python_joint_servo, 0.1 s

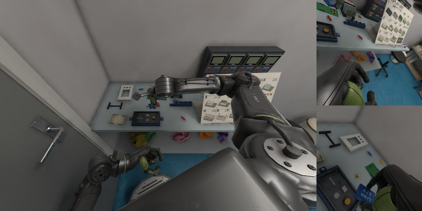R joints 74 51 -80 126 44 -86 79, 456 -172 153, 0 0 -100, 100 -8 0, 18, tips 15 24 124, 15 68 125, 6 45 64, -10 42 58, -22 41 52. L joints 1 18 -41 132 58 -73 47, 174 -87 115, -68 -61 -40, -72 63 27, 10, tips 17 -29 106, 18 -65 108, 6 -43 74, -10 -40 66, -21 -39 60. Torso joints 431. Base. Head -25 49. Camera 92 -34 596, 59 -27 -76, -42 -91 0
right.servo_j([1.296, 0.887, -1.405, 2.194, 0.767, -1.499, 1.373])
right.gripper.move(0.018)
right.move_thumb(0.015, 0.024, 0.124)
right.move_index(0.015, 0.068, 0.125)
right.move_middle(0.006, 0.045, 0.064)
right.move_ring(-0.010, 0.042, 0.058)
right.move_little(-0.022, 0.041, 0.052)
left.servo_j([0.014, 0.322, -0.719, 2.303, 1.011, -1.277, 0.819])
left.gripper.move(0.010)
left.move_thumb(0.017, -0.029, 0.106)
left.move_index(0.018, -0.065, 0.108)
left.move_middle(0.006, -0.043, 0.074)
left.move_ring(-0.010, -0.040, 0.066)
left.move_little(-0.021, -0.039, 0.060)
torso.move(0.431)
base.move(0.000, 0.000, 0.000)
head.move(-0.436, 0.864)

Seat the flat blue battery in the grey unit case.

right.servo_j([1.291, 0.873, -1.408, 2.183, 0.758, -1.506, 1.386])
right.gripper.move(0.002)
right.move_thumb(0.016, 0.032, 0.123)
right.move_index(0.016, 0.061, 0.124)
right.move_ring(-0.011, 0.042, 0.057)
right.move_little(-0.021, 0.041, 0.053)
left.servo_j([0.014, 0.323, -0.718, 2.303, 1.012, -1.277, 0.818])
left.move_thumb(0.017, -0.029, 0.107)
left.move_index(0.017, -0.065, 0.108)
left.move_middle(0.006, -0.044, 0.074)
left.move_little(-0.022, -0.039, 0.060)
head.move(-0.434, 0.863)
